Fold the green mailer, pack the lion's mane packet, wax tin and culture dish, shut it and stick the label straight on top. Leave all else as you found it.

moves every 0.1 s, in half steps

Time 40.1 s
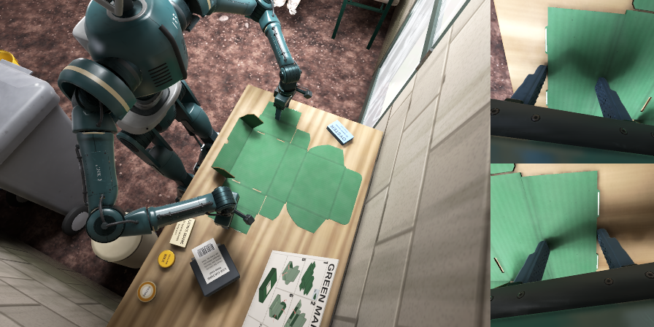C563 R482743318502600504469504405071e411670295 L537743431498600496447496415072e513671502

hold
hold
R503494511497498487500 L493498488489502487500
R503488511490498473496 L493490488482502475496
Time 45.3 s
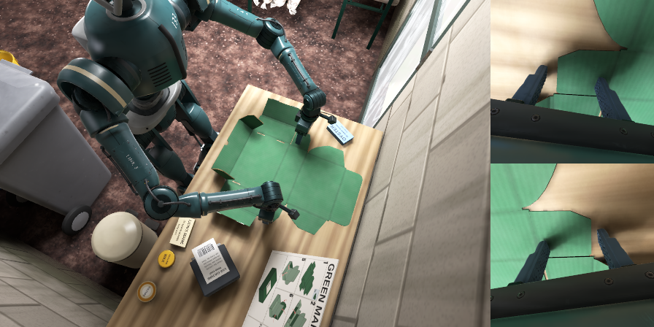C563 R516744321502600504469505405069e443673309 L555743401498600495447495415070e521673468

hold
R507506504 L498508493
R512502509 L494504482498500501500
R516502517 L490504475
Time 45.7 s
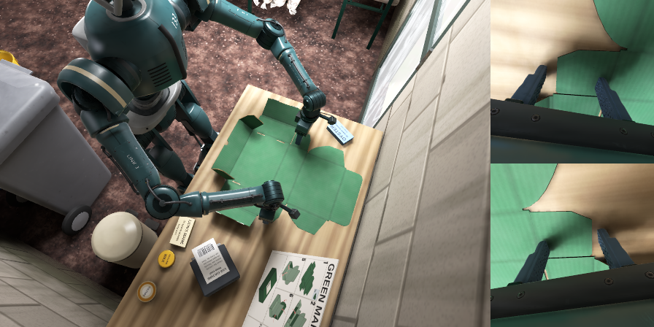C563 R517744322501600504469504405070e444673310 L555743400498600496447496415071e521673467

R513502520 L488504472
R509502515 L490504481
R505502512
hold
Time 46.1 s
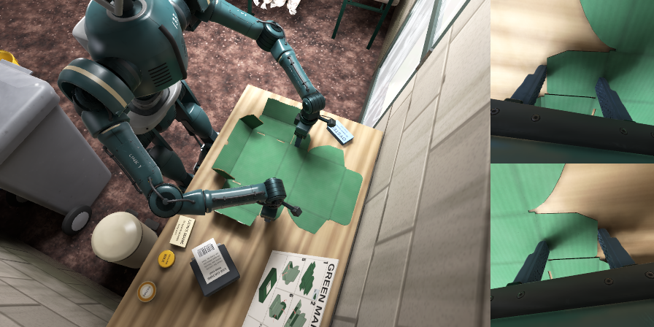C563 R518744323501600503469503405072e445673311 L554743398498600496448496415072e521674465

hold
R506496510498498485500 L493498488488502489500
R505488512493498471496 L493492488484502475496
R503480513491498463500 L492486490480502466500
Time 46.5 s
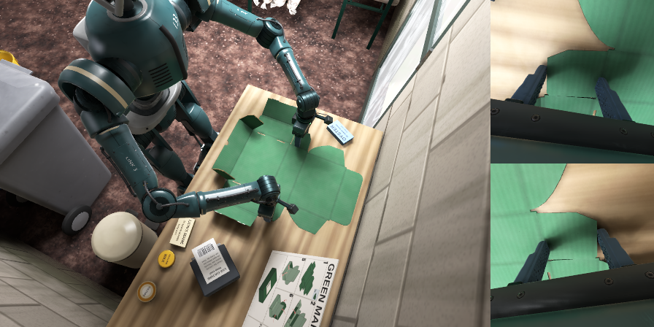C563 R518743323513599498469502405070e441674308 L554742398511599491447498415070e521674470

R502478515491500463495 L492482490477502467500
R505476512500508467500 L495476486474492481495
R510474511513518474495 L500472485472482495500
R512468509523522481500 L500468484470478505495e496498530
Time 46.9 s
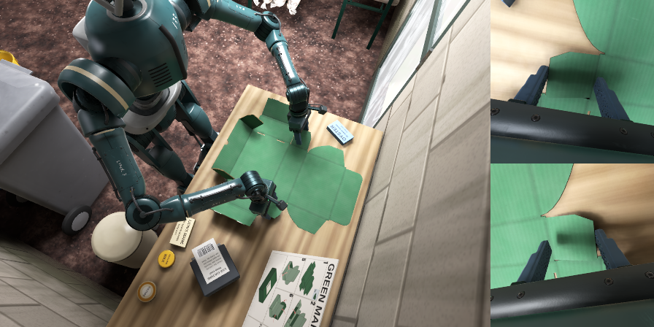C563 R519738323533594495461509408064e431675303 L555737397525594477455490411064e519675480

R510464511531520485495e477494486 L498466485470480511500e498494531
R510460517535510490500 L492462482472488520495
R511460523536502497495 L488462476475498525500
R516466535528494505500 L481466462483506525495
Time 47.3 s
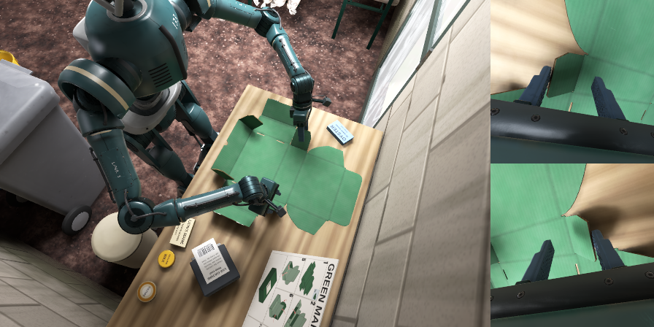C563 R521730326537592514455530416056e428673301 L554730394514592463464470412056e519674484

R520474544520490511495 L479472453494512523500
R525486556510486517500 L473486446505514520495
R526502558503486519500 L473500444513512516500
R525520556499488520500 L473518446517510515500
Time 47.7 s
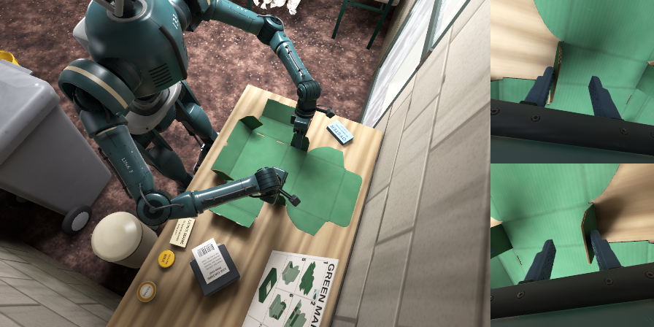C563 R526728338524595522459531414051e439673306 L548728382498594467460469414051e521673473

R523534549499492520500 L476532450517508513500
R519546540501494519500 L480546458514506512500
R515552529505496514500 L487552470507504512500
R508546517 L494544484
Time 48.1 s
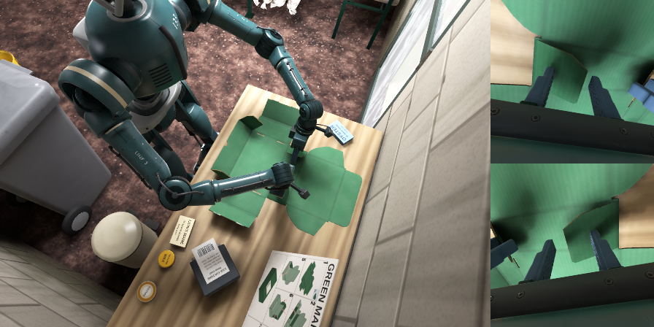C563 R530738345511596525460527413051e450674316 L544737375488596475459473413051e520674457

R502530507502500500497 L497530495500500502497
R500514500 L500516500
R499506498498500501495 L500508502502500500495
R498490491493500513495 L504490507512500503500
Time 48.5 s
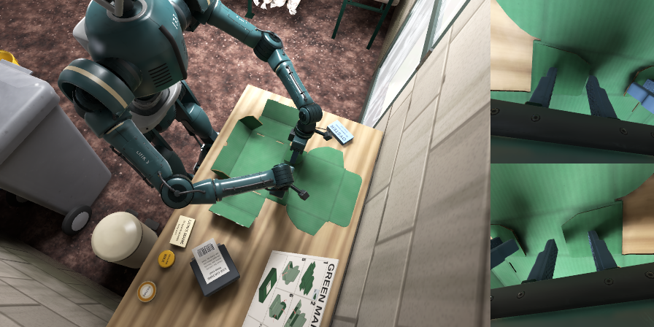C563 R530740346511596525459527413045e451676318 L544740375488596476460473413044e518676455

R494474484488500522495 L509474515523502506495
R488468472485498527495 L516466527530502505500
R482476465485498527495 L516472535532502506495
R482484458485498525495 L518480542530502505500
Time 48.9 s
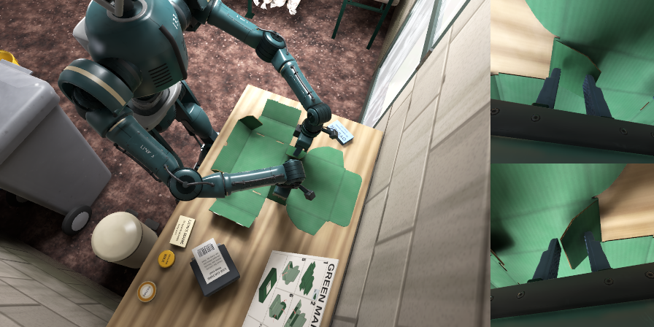C563 R527734339491599514457509410033e458670321 L547734381483599498459491409034e520670448

R484490459488496522495 L519486540524502504495
R489484462490496514495 L522482535516502502500
R494476467494498507495 L522476526508502500495
R497480479498500501495 L515480514
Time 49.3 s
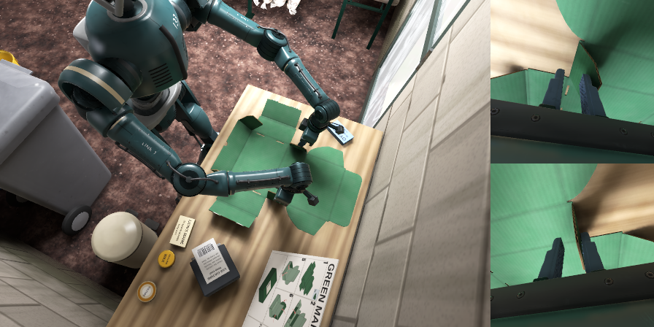C563 R525730332482598508458500409023e461666322 L552730387482598508458500409024e521666446

R500492492498500500495 L505492503500500498495
R500500498498500500495 L500500498500500500500
R500500500500500500495 L500502500500500500495
R500500500500500500495
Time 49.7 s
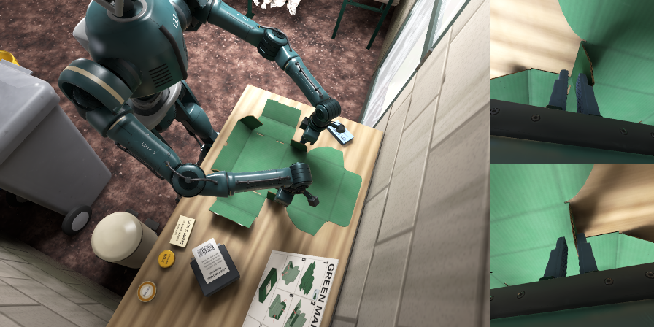C563 R525730331482598508458500409013e460665322 L552729387483598508458500409014e521665446

R500500500500500500495 L500500500500500500496
R500500500500500500496
R500500500500500500497 L498500500500500500497
R500500500500500500497
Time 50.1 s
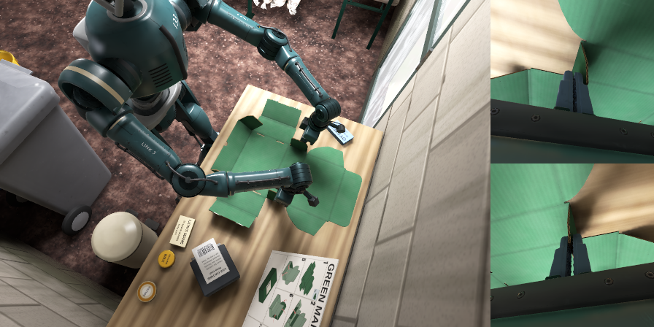C563 R525730331482598507458499409003e460665322 L552729387483598508458500409002e521665446

L500500500500500500497
hold
hold
R501500502500500500497
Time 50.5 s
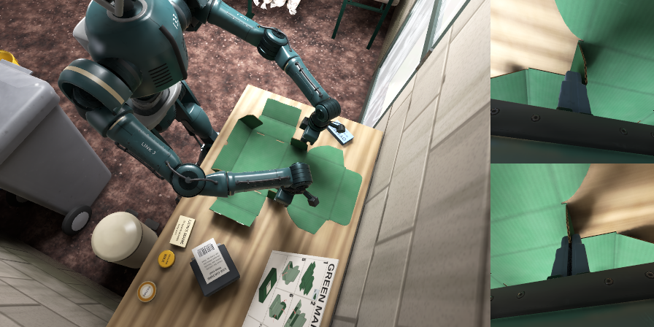C563 R525730331482598508458499409002e460665322 L552729387483598508458500409000e521665446

hold
R500500500
R500500500500500500505
L500496500500500500536
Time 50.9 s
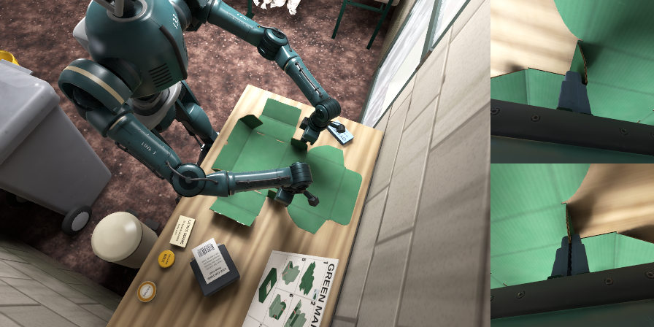C563 R525730332482598508458499409002e460665322 L552729387483598508458500409000e521665446

R500500500 L500482500e507486504
L500468500
L500460500
L500462500
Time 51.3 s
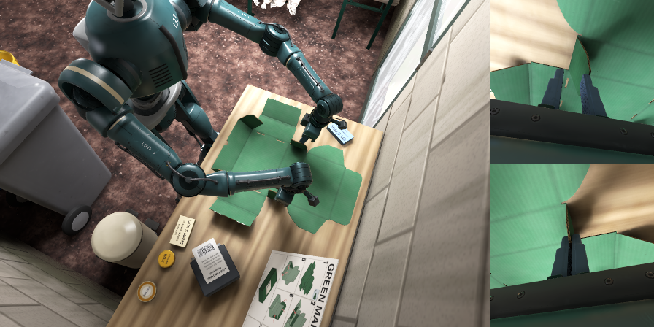C563 R525730332482598507458499409002e461665322 L552723387483598508458500409030e523662447

L502474500
hold
hold
hold
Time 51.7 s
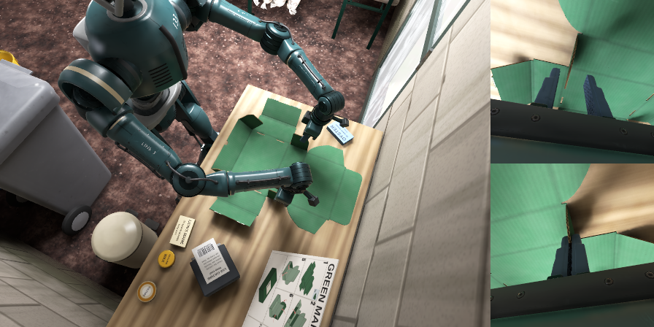C563 R525730332482598507458499409002e460665322 L552720387483598508458500409036e523661448

hold
hold
L498500500
hold
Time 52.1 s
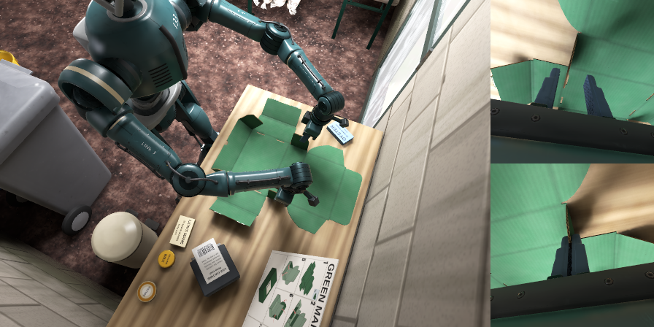C563 R525730332482598508458499409002e460665322 L552720387483598508458500409036e523661447

hold
hold
L500520500500500500495
L500538500
L500544500500500500495
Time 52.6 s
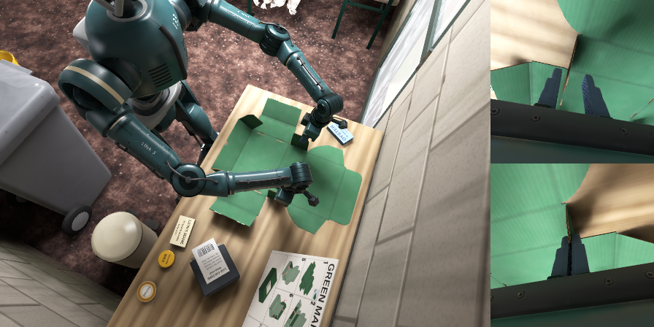C563 R525730332482598507458499409002e460665322 L552723387482598508458500409031e522663447

L500538500500500500495
L500522500500500500495
L500508500500500500495
L500500500500500500495
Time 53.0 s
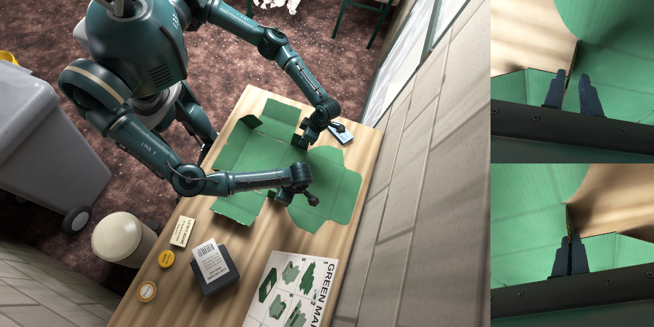C563 R525730332482598507458499409002e460665322 L552729387482598508458500409021e521665446

L500500500500500500495
L500500500500500500495
L500500500500500500495
L500500500500500500496
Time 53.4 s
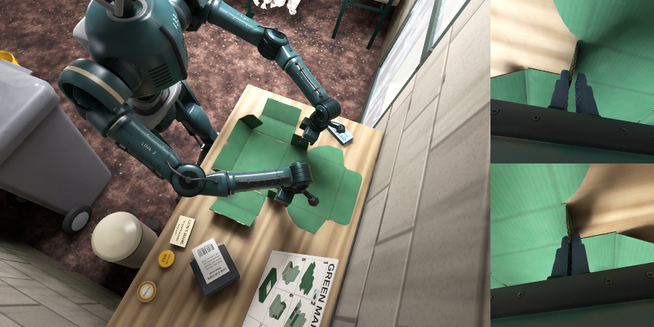C563 R525730332482598507458499409002e460665322 L552729387482598508458500409011e521665446

L500500500500500500497
hold
L500500500500500500497
hold
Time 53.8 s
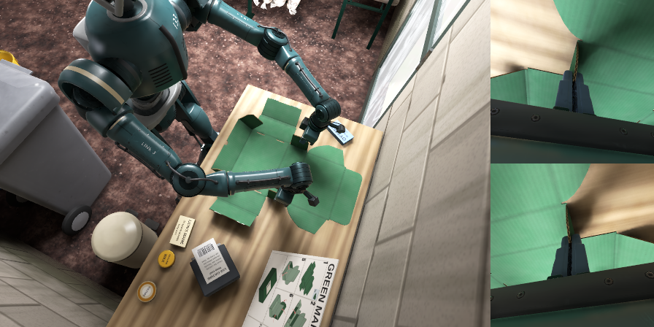C563 R525730332482598507458499409002e460665322 L552729387482598508458500409003e521665446

hold
hold
R493496502495500486500e472500466 L493496502493500486500
R486492507488500472500 L488492505488500472500
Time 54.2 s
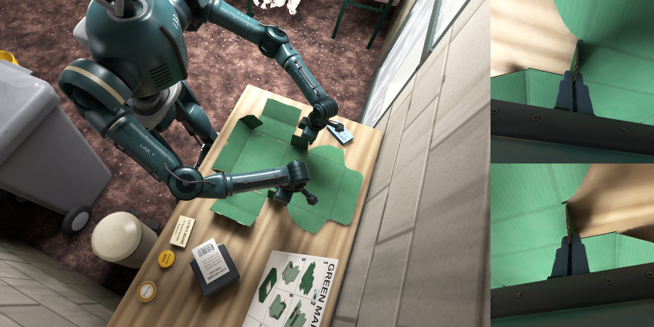C563 R524729332489599505458499409002e459665319 L551729388489599506457500410002e522665448

R479490509486500465500 L481492510484500465500
R479492511486500467500 L481496510484500467500
R479494511486500467500 L481498510484500467500
R479496511486500467500 L481502510484500467500e501506562
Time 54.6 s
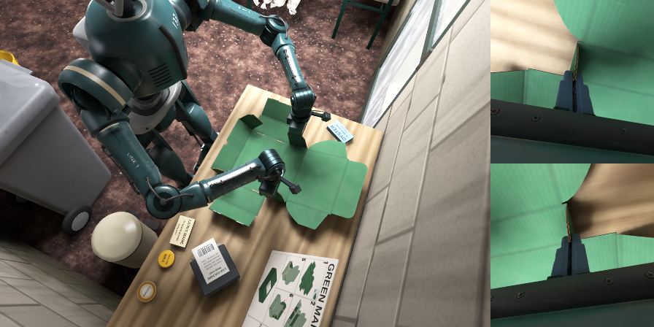C563 R520727333513599493457499410002e446667308 L547726389514599494457500410003e524668465

R479500511486498467500 L481504512484498467505
R481502512486498467500 L481506512484498467500
R479504511485500469500e458508479 L479510511486500467500
R478508513488500472500 L478514513487500470500
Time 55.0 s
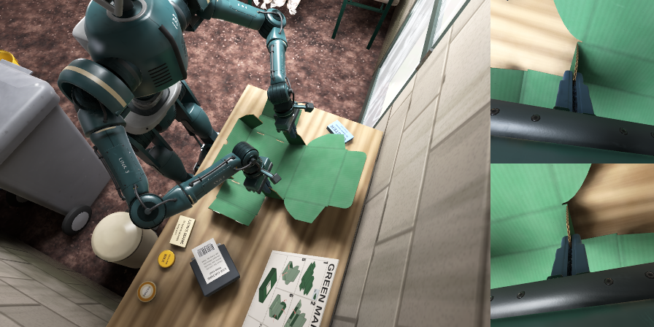C563 R516726335538591481457499410002e436669302 L543725391538591482457500410003e523669475

R471514515494498484500 L471520515
R466522518500498500500 L466530518500500500500
R465534518508498518500 L462540519508500518500
R465544518514498533500 L460550521515500531500
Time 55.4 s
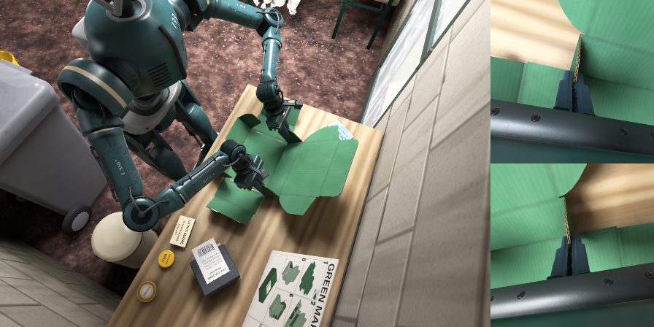C563 R511728338541589480457500410003e431671301 L538727394541589481457500410003e521672479

R469548515517498537500 L467550516517498537500
R474550512517500539500 L472550513519498540500
R477554511519500540500 L474554512519500540500e500506477
R479554509516500533500 L477554511516500535500
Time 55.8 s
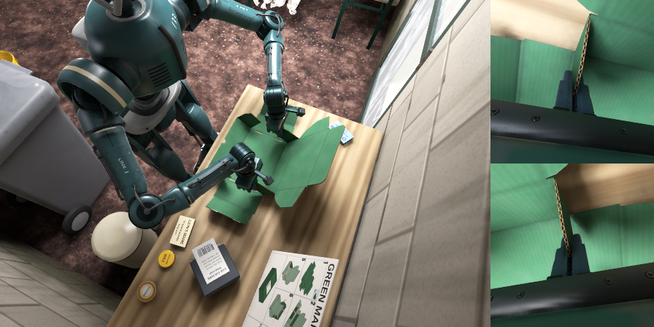C563 R504735341515598492458499409003e434672303 L531734397517598493457501409003e521672476

R482556508505500512500 L481556510505500514500
R486552507495502488500 L485550509495500488500
R491540504497500487500 L490538506493500488500
hold
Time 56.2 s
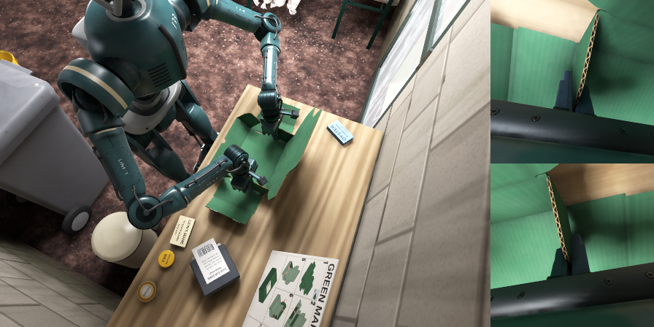C563 R502740342521597489458499409003e432675303 L529740398522597490458500409003e519675478

hold
hold
R502508500503500503512
R500504502505502505500
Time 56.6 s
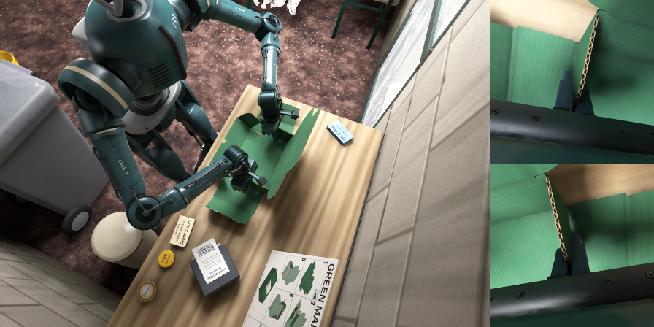C563 R501741342521597489458499409007e431675303 L529740398521597490458500409003e519675478

R500496502510502517500 L502514500501500502500
R500486500513502530500
R500482502516500535500e539480510
R497482503518500535500
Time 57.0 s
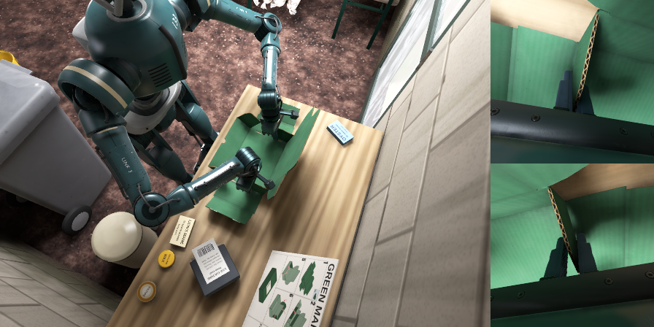C563 R501738343500600499457499410015e436673305 L529740398521597490458500409003e519675478

R498486501513500522500
R500496500504500507500
hold
R502502500500500500495
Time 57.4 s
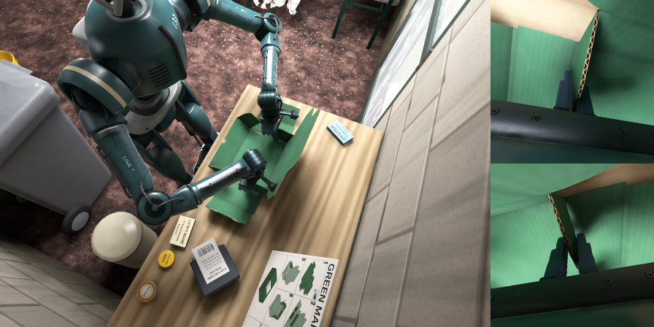C563 R500737343494600503457500410015e439672305 L528740398522597490458500409003e519675478

R502502500
R502502500500500500497
R502502499500500502497
hold
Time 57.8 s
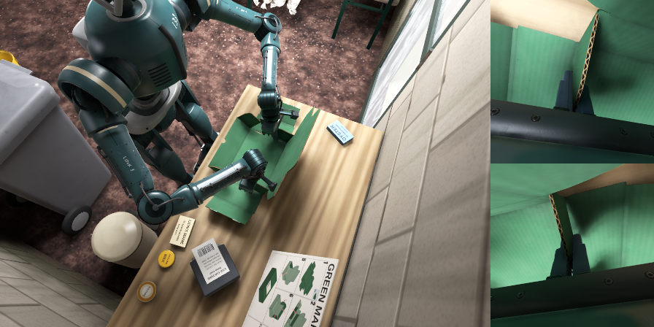C563 R500737343493600503457500410004e439672306 L528740398522597490458500409003e519675478

R500500500500500500497
R500500500 L502512500501500502517
L502508500
R502502500500500498505 L502504500
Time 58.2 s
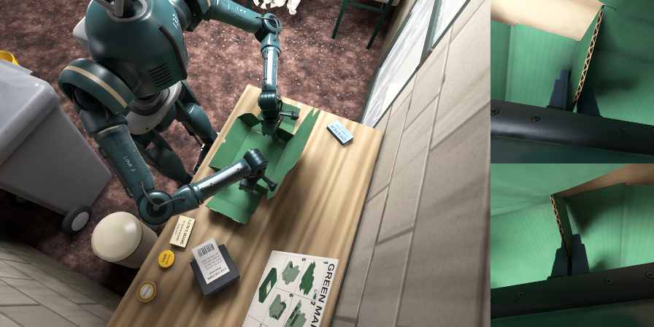C563 R500737343493600503457499410002e439672306 L529741398521597490458500409018e519676478

R500508500495500488500 L502496500
R496514501491500479500
R493518502490502475500
R495520503490502475500
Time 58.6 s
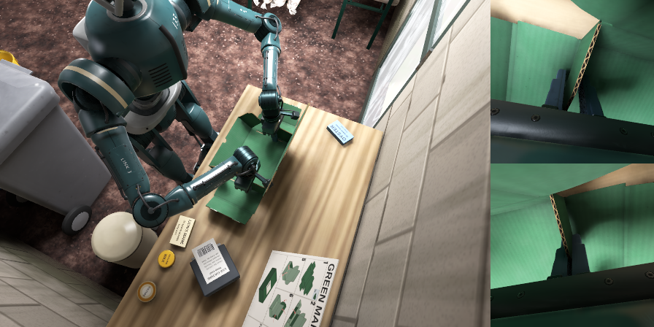C563 R500739343508600495457499410002e435673304 L529741398521597491458500409020e519675478

R495520503490500475500
R495520503491500479500
R498514501495500488500
R498512501
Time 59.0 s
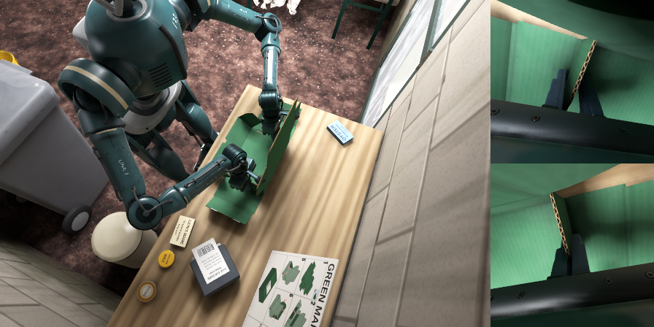C563 R500741343520597489457499410003e431675303 L529741398521597490458500409020e519675478

R497512503502500499500
hold
hold
hold
L498492500500500500540
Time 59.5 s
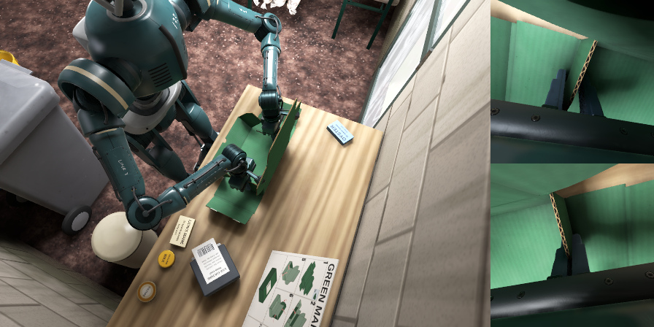C563 R500741343520597489457499410003e431675303 L529741398521597491458500409020e519675478

L490456506500500500540
L483420510500504500540
L481418512504524501540
L483434508508544500540e518458509
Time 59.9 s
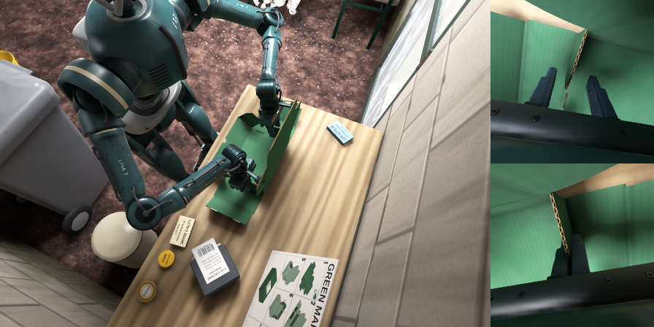C563 R500741343521597489457499410002e431675303 L526728400520597490452501412049e521671481

L485448509513560499533e519456507
L483456508513566499500
L476464512512568501500
L469472515512568501500
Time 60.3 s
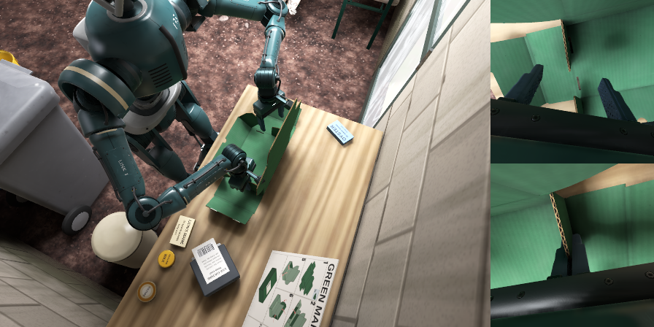C563 R500741343521597489457499410002e431675303 L522718402516598490418507444082e524663482

L464484520513568499500
L462492521513568499500
L459500523513568499500
L459502523513568499500e503484505
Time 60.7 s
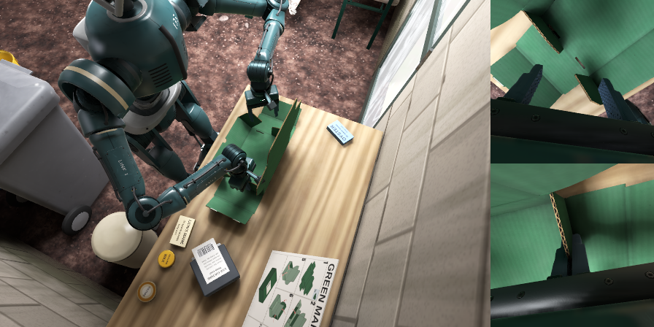C563 R500741343521597489457499410002e431675303 L514716407512599491401511490082e525660485

L459504525513568499500e503484505
L459510523512566501500e501490502
L464534520510554501500
L473550516508538500500
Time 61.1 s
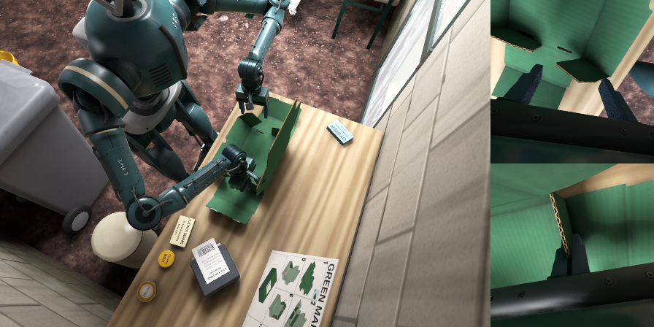C563 R500741343521597489457499410002e431675303 L506717411510599494406511533082e525658485

L500538500504520501500
L531514485
L548496475
L552492474
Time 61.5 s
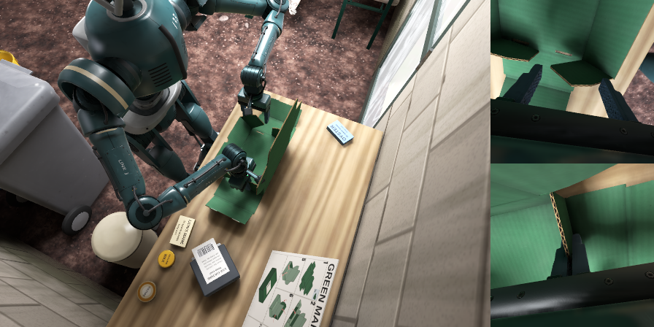C563 R500741343520597488456498410003e431675303 L509723410508600496411509545083e525659484

L553500472
L553508472
L550516474
L545524476
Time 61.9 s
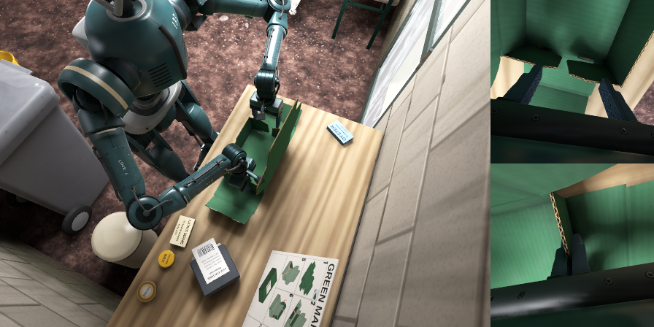C563 R500741343520597489456499410003e431675303 L519723404508600496411509545082e526658480

L531526483503500505500
L515524491507500514495
L505522497507498514500
L500520500504498507500
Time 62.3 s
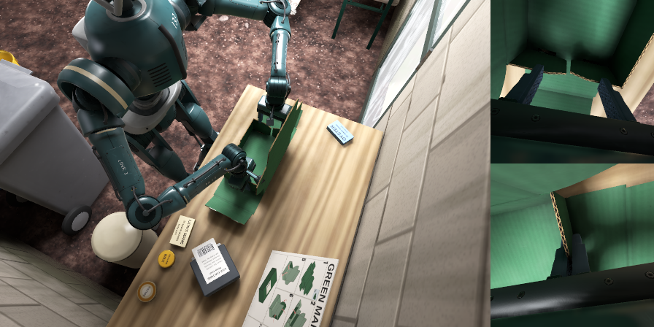C563 R500741343520597488456498410003e431675303 L522725402498600501411498546077e526659477

R497510503 L497518503501498502495
hold
L493518504501498502497
hold
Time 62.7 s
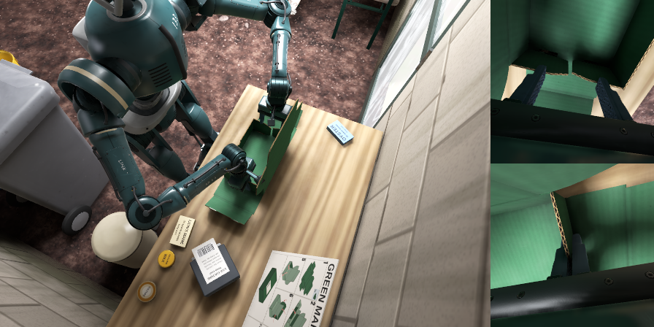C563 R500741343520597488456499410003e431675303 L523725402499600500411499546073e526659477

hold
hold
R497510503502498500521
hold
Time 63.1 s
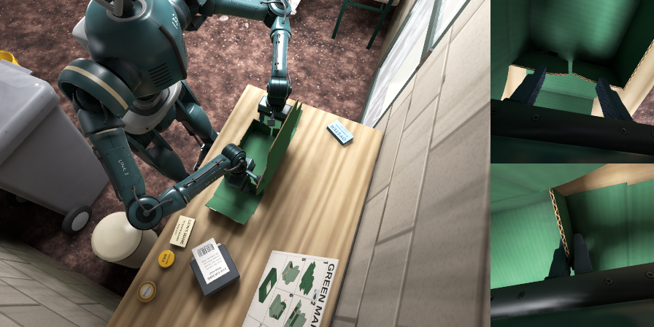C563 R499741344520597488456498410007e431675303 L523725402499600500411499545073e526659477

hold
hold
hold
hold
R500474500
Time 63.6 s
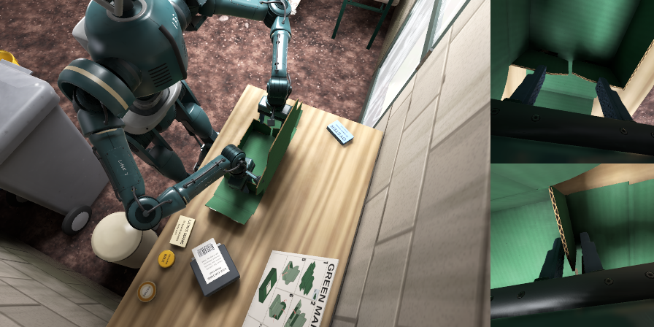C563 R499742344520597489457499410024e430675303 L523725402499600500411499545073e526659477

R495426503
R488390505508500502500e500452475
R479380503516502508500
R458406487529502516490
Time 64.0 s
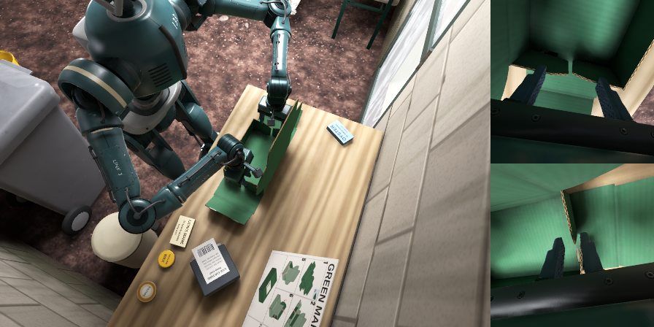C563 R497722345519598495456503410024e430667299 L523725402499600500411499545073e526659477

R426450465538504520500
R405488445546506522500
R397506434548506523500
R407516427548504523500
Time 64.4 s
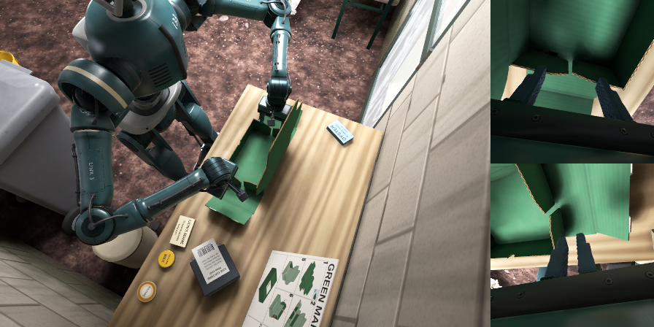C563 R479716335504597525451524416014e408660291 L523725402499600500411499545073e526659477

R424526417546504522500
R438538410546506522500
R448550414545504524500
R464570439539504518500
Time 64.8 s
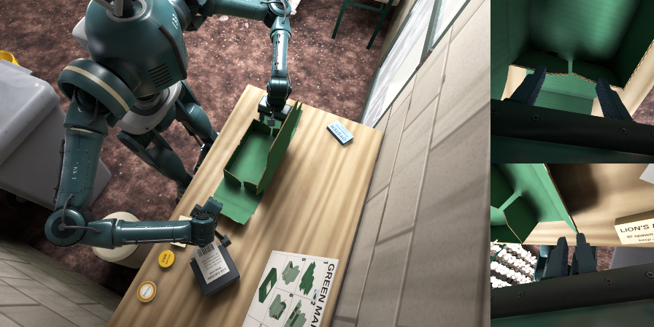C563 R464723317491582556442542430014e396659291 L523725402499600500411499545073e526659477

R487596478522502510500
R501590504509500506500
R504552509
R501540511
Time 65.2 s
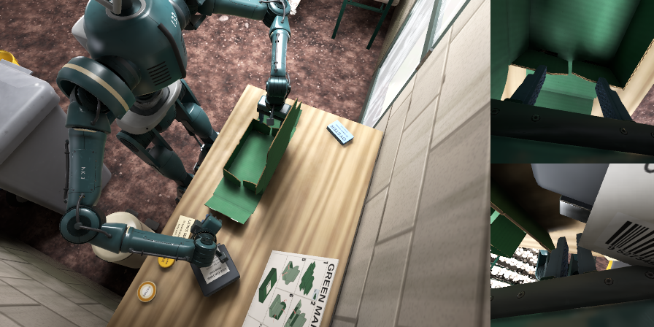C563 R462735313489579561438543434014e400665292 L522725403499600500411499545072e526659476

hold
hold
R500508506510496501500e506502500 L498516500
R500492502504498499500 Le500500498
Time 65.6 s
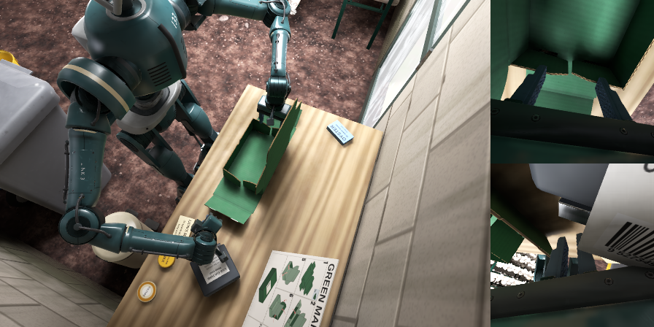C563 R462736313489581557438540433014e400664292 L522725403499600500411499545072e526659477

R498492508498496491500
R496498516495492480500
R495502521490490475500
R495504519487492472500
